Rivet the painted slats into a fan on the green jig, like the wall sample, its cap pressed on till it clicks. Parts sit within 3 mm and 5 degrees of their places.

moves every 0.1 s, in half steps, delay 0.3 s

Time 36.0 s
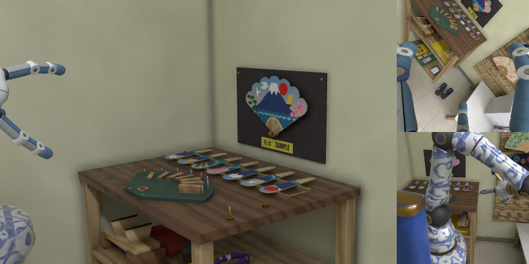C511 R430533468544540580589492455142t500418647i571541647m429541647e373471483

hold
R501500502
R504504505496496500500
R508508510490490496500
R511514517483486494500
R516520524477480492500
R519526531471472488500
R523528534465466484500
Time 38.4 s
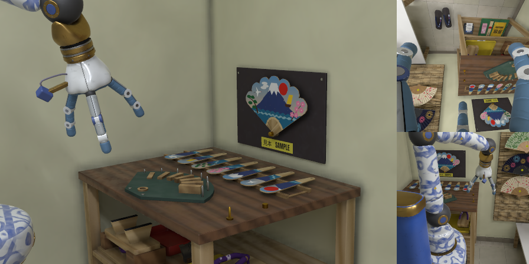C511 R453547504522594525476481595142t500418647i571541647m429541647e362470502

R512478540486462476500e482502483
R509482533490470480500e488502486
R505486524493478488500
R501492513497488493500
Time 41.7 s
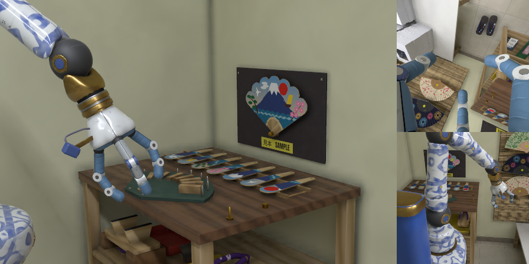C511 R472570475545589494476518595077t500448647i538522645m462522645e379470497

R514536449498520494500t500512488i491495499m509495499
R510524466498514496500t500512491i490494500m510495500
R504512483t500509495i495497500m505497500
R503504497499502498500t500506498i496497499m504498499
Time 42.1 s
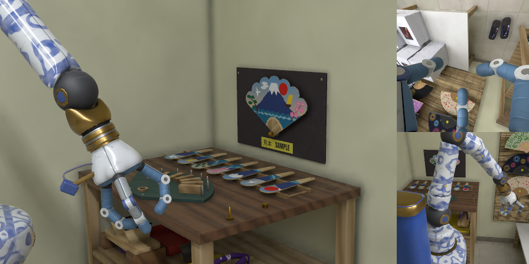C511 R476582459546588484499518598049t500461642i525515633m475514633e393473493

R500500500t500505499
Rt500504500
Rt500506500i499500500m501499500
Rt500506500
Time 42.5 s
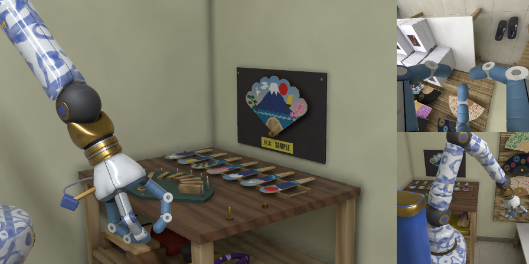C511 R478585454546587481506519598028t500473633i517510633m483510633e397474492

Rt500501500i499500500 B502502501
Rt500502499i496498498m504497498 B507507503
Rt500502500i501500500m500500501 B514513506
Rt500502500i498499499m502499499 B521519509
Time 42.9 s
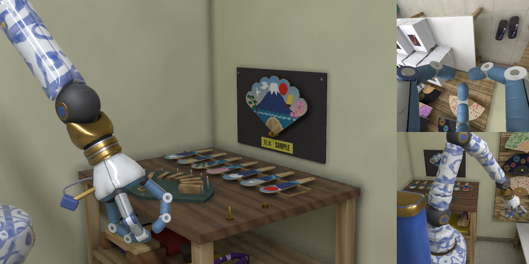C511 R477585454546586481506519598021t500480632i515509632m485509632e397474492

Ri502501501m498501501 B527526512
B532532515
B537536517
B540539518
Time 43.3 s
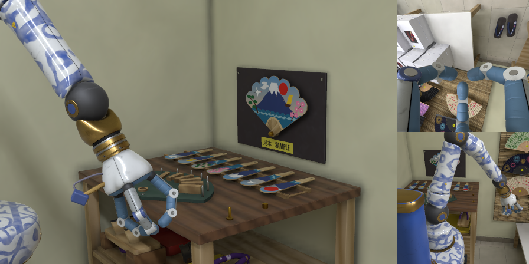C511 R481585463547586482504519598017t500482632i514508632m486508632e400474499

B543541519
B545544520
B547545521
B546545520
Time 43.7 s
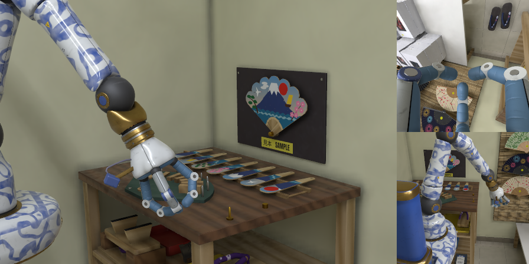C511 R490585490547587484499519598019t500482632i515509632m485508633e407474522

B544543520
B542541519
B539537517
B534533515
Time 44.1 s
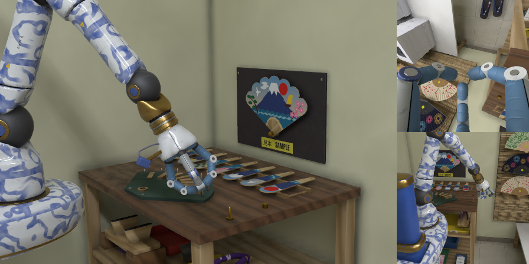C511 R501585524548587487493519598019t500482632i515509632m485508633e416474551

B528528513
B523522510
B517515507
B510509505
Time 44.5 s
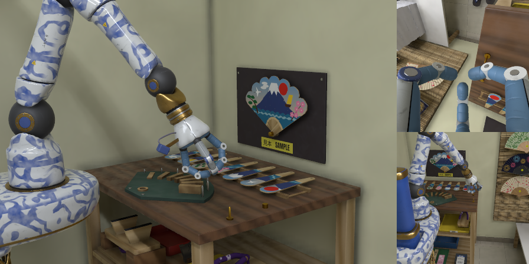C511 R507585554549587489488519597019t500482632i515509632m485508633e421474576

hold
hold
hold
hold
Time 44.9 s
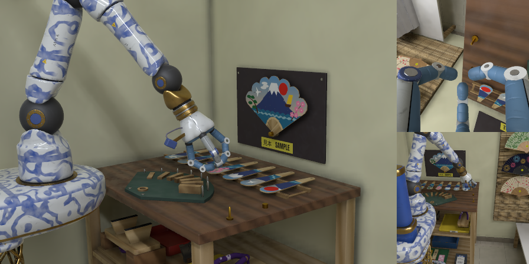C511 R510585567549587490486519597019t500482632i515509632m485508633e423474587

R506516498503500514500
R513534495505500528500
R517542493505500535500
R515540494505500535500
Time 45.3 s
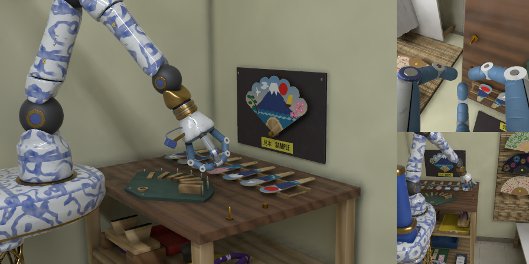C511 R510585567549587490485519597019t500482632i515509632m485508633e423474587

R514540492506502536500
R515542494506502536500
R514542497507500534500
R513536495506500530500
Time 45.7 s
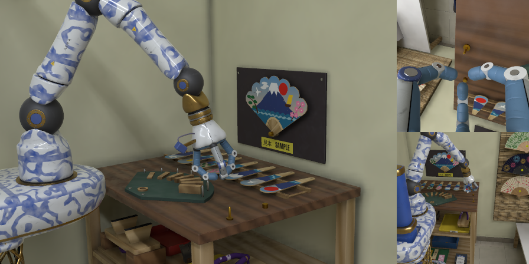C511 R512593566528596495482511598019t500482632i515509632m485508633e437480588

R509522496503500518500
hold
hold
hold
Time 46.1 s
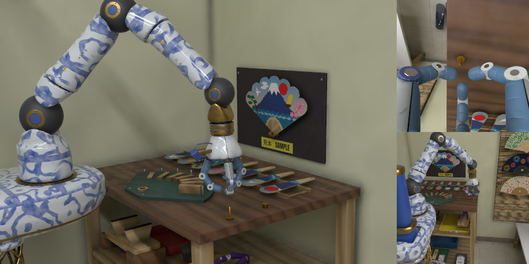C511 R515602565502600499481501598019t500482632i515509632m485508633e452491587

R504520498
R506538500
R506540500
R504532500501500497500
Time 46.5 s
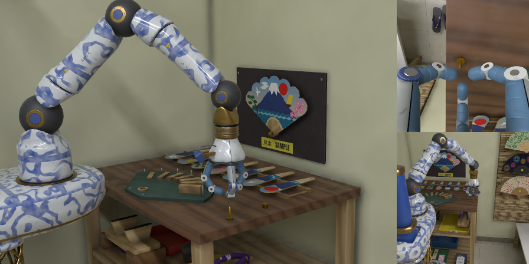C511 R515603565500600500481500598019t500482632i515509632m485508633e454493586

R500528500
R500526500
R500516500
hold
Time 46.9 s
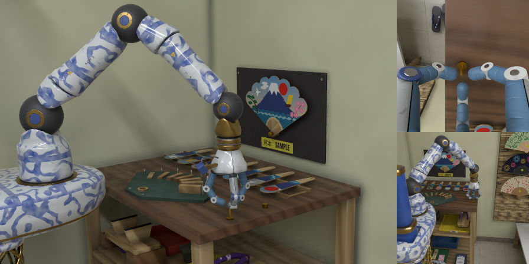C511 R516611565500600500481500598019t500482632i515509632m485508633e458497585

hold
hold
hold
Rt500505500i496498500m505498500
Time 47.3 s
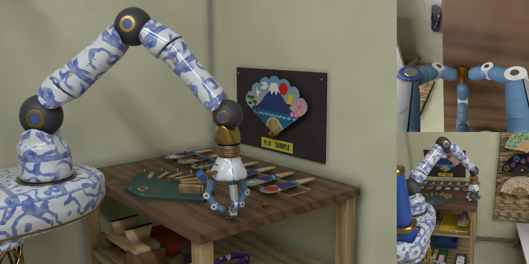C511 R516615565501600500481500598019t500482632i515509632m485508633e459499585

hold
Ri496497500m505497500
Rt500504501i496497500m505497500
Rt500504501i496497500m505497500
Rt500504500i495498500m505497500
Ri495498500m502498500
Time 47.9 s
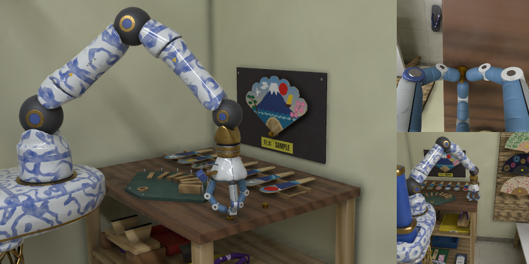C511 R516615565501600500481500598010t500487632i512507633m489507633e459498585

Rt500502498i497499498m503498497
Rt500504496i495497494m506496494
Rt500507495i492495492m510495492
R500494500
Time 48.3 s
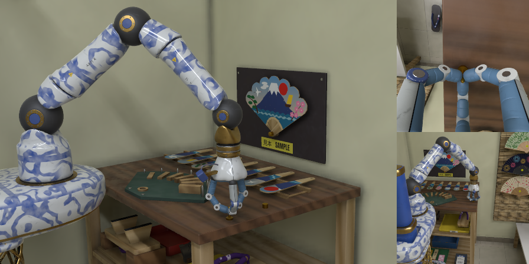C511 R516614565501600500481500598003t500490633i508505634m493504634e459498585

R500484500
R500476500
R498474501
R497470503
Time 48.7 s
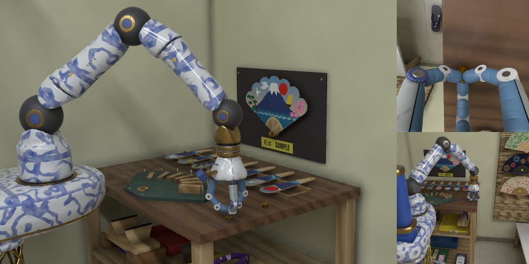C511 R516614565501600500481500598001t500491632i508504632m494504632e459498585

R492464507
R487462512499500503500
R487462512e479480517
R492472507
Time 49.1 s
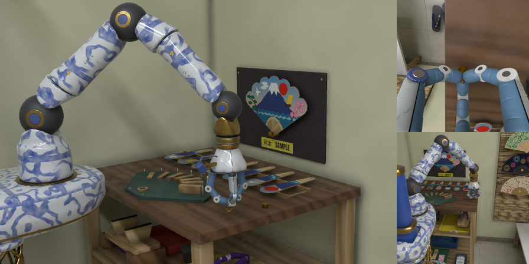C511 R516608565501600500481500598001t500491632i508504632m494504632e456495585

R495488504
hold
hold
hold
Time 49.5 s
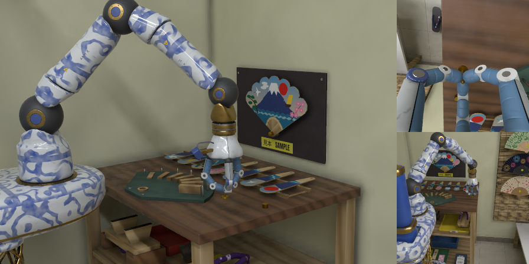C511 R513601567500600500481500598001t500491632i508504632m494504632e452491588

R483494518
R464490539
R444486559
R434484570
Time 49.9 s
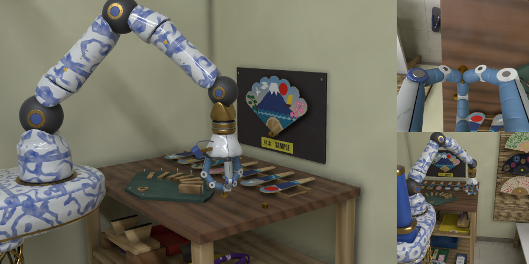C511 R513601568500600500481500598001t500491632i508504632m494504632e451491588

R427484580
R427488580
R427496580
R425502580
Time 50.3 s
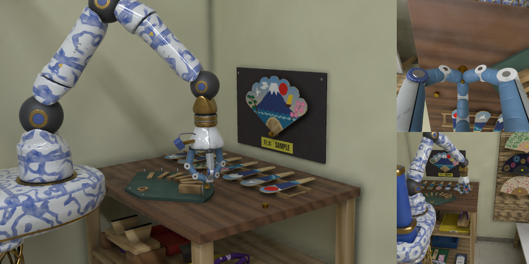C511 R501598581500600500481500598001t500491632i508504632m494504632e442484593

R425506580
R427512580
R427518580500498500500
R427524580
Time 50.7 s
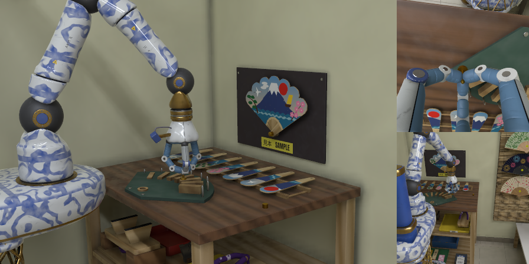C511 R484597599500600500481501598001t500491632i508504632m494504632e430477598

R428528577
R434530570
R446524559
R459518543
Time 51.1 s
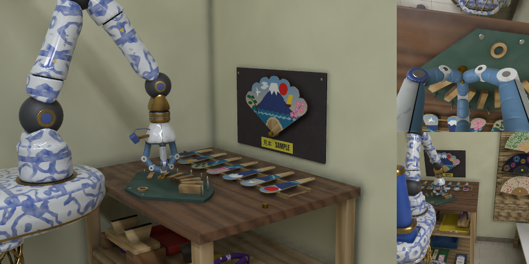C511 R468602616501600499480501598001t500491632i508504632m494504632e422475602

R479510522
R494502507
hold
hold
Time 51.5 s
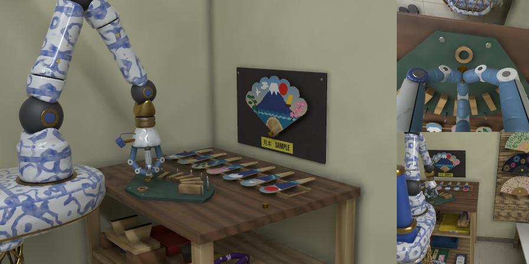C511 R458607627500600499480501598001t500491632i508504632m494504632e420475608

R492506490
R484514481
R483514479
R487512484
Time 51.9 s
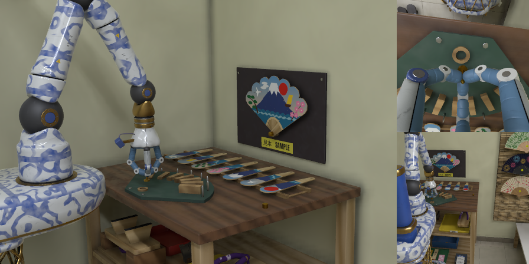C511 R457607628500600499480501598001t500491632i508504632m494504632e420476608

R495510493
R501510502
R504508505
R503508503
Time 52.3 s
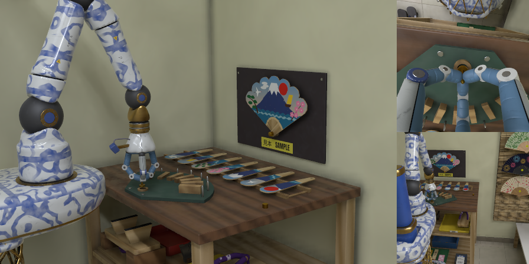C511 R454610624500600500480501598001t500491632i508504632m494504632e421476608

R502510499
R500510500
R500506500
hold
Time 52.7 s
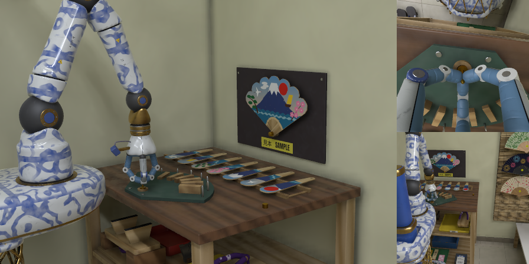C511 R455612624500600499480501598001t500491632i508504632m494504632e423477609

hold
R500502500t500503499i496497498m504497497
Rt500501500i499500500m501500500
R500500500t500499500i501500500m499500500
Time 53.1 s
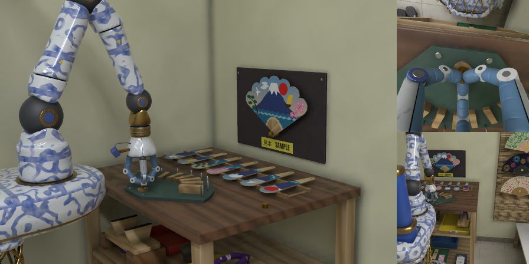C511 R455613624500600500480501598001t500491632i508504631m494504632e424477610

Rt500498500i501501500m499501500
R500500500t500498500i502501500m498501500
R500496500t500497500i502502500m498502500
R500482500t500491500i507505500m491505500
R500466500t500492500
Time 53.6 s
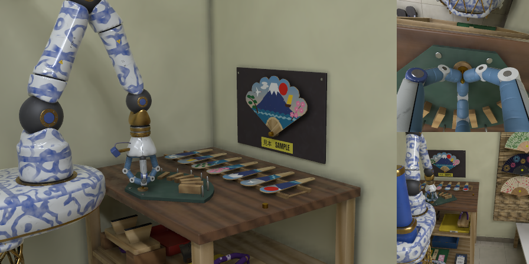C511 R455613624500600499480501598004t500489632i509505632m493504632e424477610

R500454500t500495500
R500448500
R500452500
R499458498
